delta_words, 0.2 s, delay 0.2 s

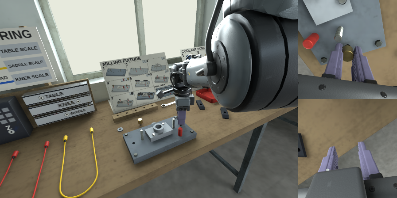R 511 295 599, -1 100 0, 100 1 -7, 40. L 112 359 487, 0 100 0, 10 0 100, 21. Base. Camera 414, -3 46 89, 100 7 0

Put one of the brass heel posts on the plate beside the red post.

R right 0 tipaway 0 L left 1 down 11 close 21 B500500500
